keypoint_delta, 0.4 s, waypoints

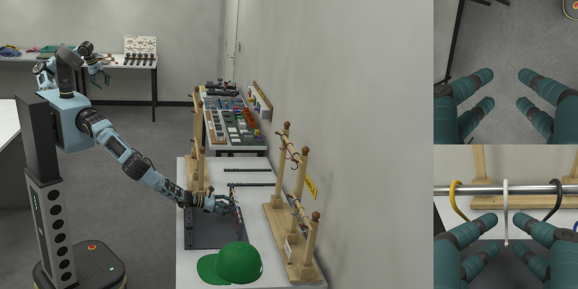R 114 994 1481, 98 18 10, 10 0 -100, 15, tips 19 -16 131, 19 15 131, -19 15 131, -19 -15 131. L -629 607 2089, 30 94 18, -81 34 -48, 25, tips 18 21 131, 19 -21 131, -19 -21 131, -19 20 131. Base. Camera 1060, 2 42 91, 100 -5 0

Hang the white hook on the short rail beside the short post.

R506501501499500495499500504t500500499i500500500m500500500r500500500 L500500501495501497503499500t500500500i500500500m500500500r500500500 B500500500
